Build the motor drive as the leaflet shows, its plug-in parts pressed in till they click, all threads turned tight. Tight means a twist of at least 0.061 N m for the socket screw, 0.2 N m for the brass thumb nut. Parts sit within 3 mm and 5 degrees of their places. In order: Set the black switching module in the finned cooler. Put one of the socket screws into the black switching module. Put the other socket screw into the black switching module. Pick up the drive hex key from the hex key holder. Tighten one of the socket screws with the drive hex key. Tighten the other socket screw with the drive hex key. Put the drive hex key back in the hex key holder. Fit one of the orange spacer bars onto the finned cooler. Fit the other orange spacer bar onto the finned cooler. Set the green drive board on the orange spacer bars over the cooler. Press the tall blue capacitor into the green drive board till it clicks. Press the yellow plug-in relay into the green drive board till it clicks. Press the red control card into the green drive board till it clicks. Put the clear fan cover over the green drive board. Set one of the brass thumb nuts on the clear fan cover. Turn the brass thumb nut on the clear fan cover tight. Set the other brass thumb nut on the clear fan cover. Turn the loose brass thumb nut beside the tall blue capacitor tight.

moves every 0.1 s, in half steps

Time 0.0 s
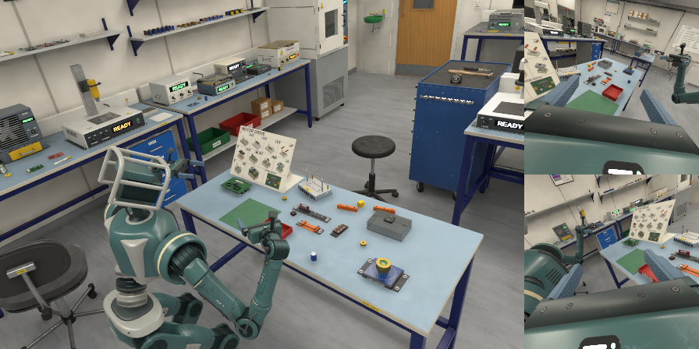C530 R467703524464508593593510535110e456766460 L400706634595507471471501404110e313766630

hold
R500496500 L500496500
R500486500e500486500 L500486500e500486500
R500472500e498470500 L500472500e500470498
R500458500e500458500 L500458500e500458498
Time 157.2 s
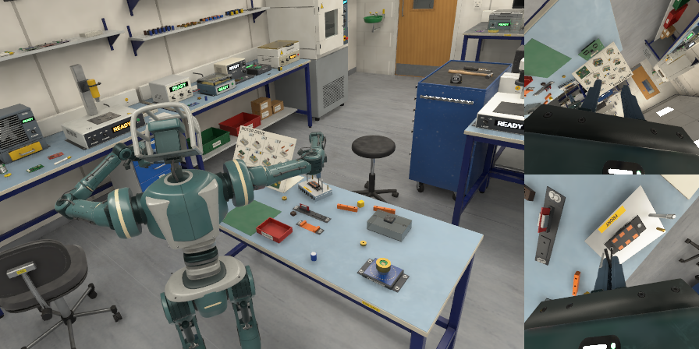C530 R543749661500600500499500600003e529688588 L358688642549555568474435571036e283690556

R500500502500612500500
R498500500502612500500
R498500500502610500500e505488497
R500500500500600500500
R500500502500588500500
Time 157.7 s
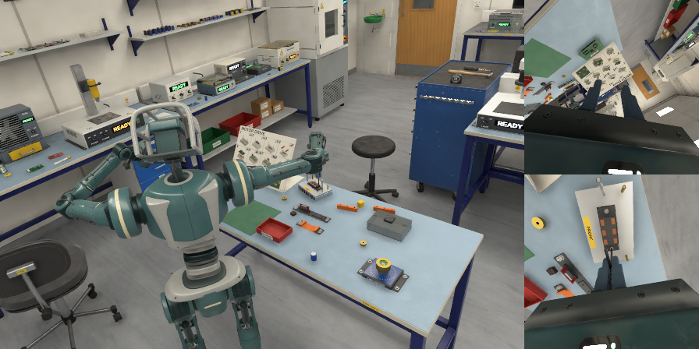C530 R543749661500600500587500549003e529687588 L358688642549555568474435571036e283690556

R500500502500570500500
R500500500500550500500
R500498500500520500500
R500498500500496500500
R500494500502490500500
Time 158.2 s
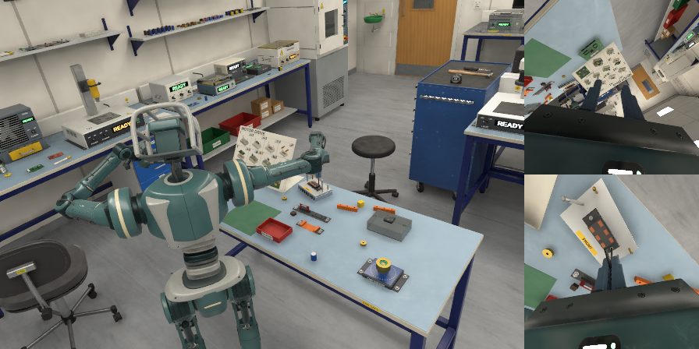C530 R543749661500600500599500516003e529687588 L358688642549555568474435571036e283690556

R500492500502490500500
R500494500500480500500
R500498500498464500500
R500500500500442500500
R500500500500424500500
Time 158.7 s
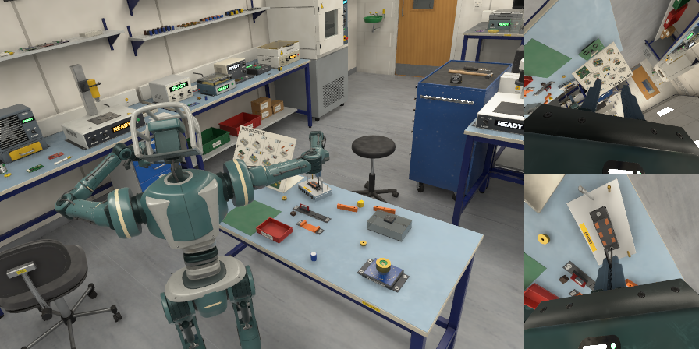C530 R543748661500600500591500542003e529687587 L358688642549555568474435571036e283690556

R500500500500408500500
R500502500500398500500
R500500500500392500500
R500500500500390500500
R500500500500390500500
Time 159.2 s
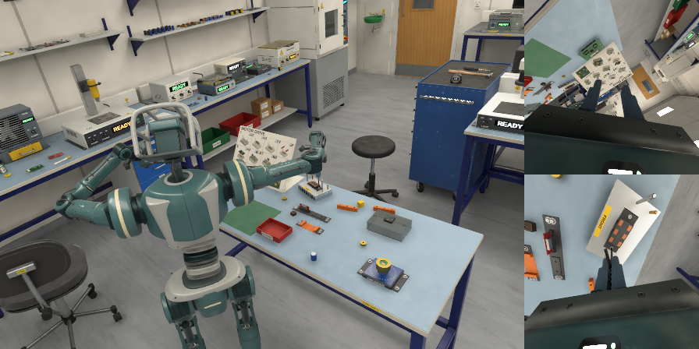C530 R543748661500600500533500595003e529687587 L358688642549555568474435571036e283690556

R500500500500390500500
R500500500500390500500
R500500500500390500500
R500500500500390500500
R500500500498390500500
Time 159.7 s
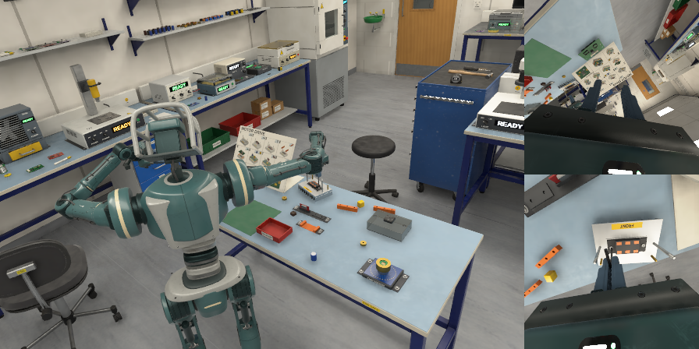C530 R543748661500600501439500579003e529687587 L358688642549555568474435571036e283690556

R500500500498390500500
R500500502500390500500
R500500500500390500500
R500500500500390500500
R500500500500390500500
